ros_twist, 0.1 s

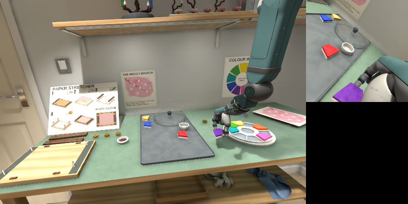R 499 -105 82, 4 10 -99, 91 -41 0, 25, tips 15 19 124, 15 74 125, 7 44 67. Base. Camera 212 423 406, 79 -53 -31, -57 -82 -6

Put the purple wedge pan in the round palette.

twist: {linear: {x: -0.113, y: -0.216, z: 0.002}, angular: {x: 0.03, y: -0.05, z: -0.62}}
gripper: {position: 0.010}
thumb: {thumb_x: 0.000, thumb_y: 0.000, thumb_z: 0.000}
index: {index_x: 0.000, index_y: 0.000, index_z: 0.000}
middle: {middle_x: 0.000, middle_y: 0.000, middle_z: 0.000}
cmd_vel: {linear: {x: 0.000, y: 0.000}, angular: {z: 0.00}}
